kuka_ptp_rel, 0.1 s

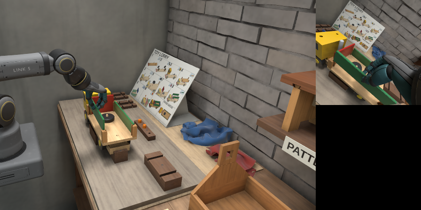R joints 128 57 123 131 -42 50 15, 369 -88 186, 1 20 -98, 100 1 1, 2, tips 12 31 105, 20 46 105, 5 45 106. Torso joints 472. Camera 147 -914 576, 45 79 -41, 88 -47 6

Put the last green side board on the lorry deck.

PTP_REL {A1 0.10, A2 -0.30, A3 0.06, A4 0.30, A5 -0.35, A6 -0.29, A7 0.19}
GRIP(0.0)
